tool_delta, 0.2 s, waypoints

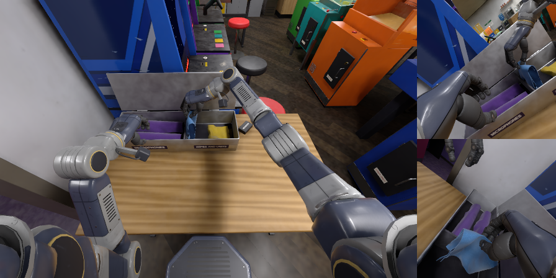R -81 489 512, -29 96 0, -96 -29 1, 0, tips 17 43 122, 20 59 125, 4 57 125, -12 53 122, -27 55 109. L -219 420 348, 4 91 42, -7 42 -90, 32, tips 15 -23 125, 21 -71 125, 4 -70 125, -12 -70 122, -27 -73 109. Base. Head 0 52. Camera 643, 0 79 61, 100 0 0

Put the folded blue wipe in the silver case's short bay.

R500504514501500500499t501517492i500488496m501495498r500500500l500500500 L500500500t500500500i500500500m500500500r500500500l500500500 B500501500
